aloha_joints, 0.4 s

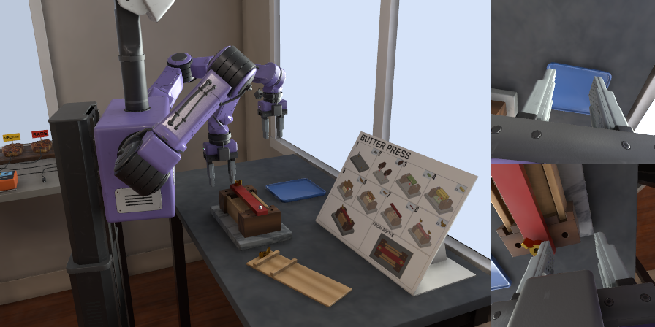R joints 134 -8 70 109 111 67 -21, 269 110 119, 0 0 -100, -98 -17 0, 54. L joints 146 63 36 103 -37 -101 -17, 480 359 182, 0 0 -100, 97 23 0, 44. Torso joints 729. Base. Camera 164 -1246 651, 12 93 -33, 99 -14 -3
[2.547, 1.092, 0.633, 1.806, -0.645, -1.767, -0.300, 0.47, 2.339, -0.138, 1.222, 1.907, 1.943, 1.173, -0.374, 0.57, 0.729, 0.000, 0.000, 0.000]

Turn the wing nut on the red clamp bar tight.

[2.546, 1.091, 0.633, 1.805, -0.645, -1.766, -0.301, 0.47, 2.294, -0.178, 1.200, 1.789, 1.936, 1.211, -0.457, 0.57, 0.729, 0.000, 0.000, 0.000]
